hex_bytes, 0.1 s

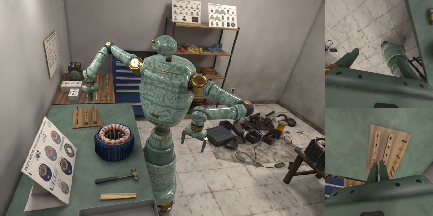R -467 787 1414, 0 100 0, -73 0 -68, 7. L 251 732 900, 0 100 1, -87 -1 49, 110. Base. Camera 1772, 6 49 87, 99 -11 0

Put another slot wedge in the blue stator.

6A18168208087FB957ECC800800800800800800000800800800
